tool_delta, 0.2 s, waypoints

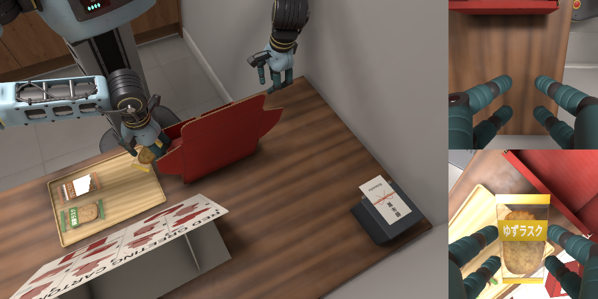R -174 649 368, -1 100 0, 94 1 -34, 47, tips 18 -32 130, 19 31 131, -19 31 130, -19 -32 131. L 154 616 577, 0 100 0, -46 0 89, 22, tips 19 19 131, 19 -19 131, -19 -19 131, -19 19 131. Base. Camera 774, 3 87 50, 100 -3 0

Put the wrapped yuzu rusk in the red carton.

R552544500499501451485t500503500i500494498m500494499r500507499 L500500500500500499501t500501500i500500500m500499500r500500500 B500500500
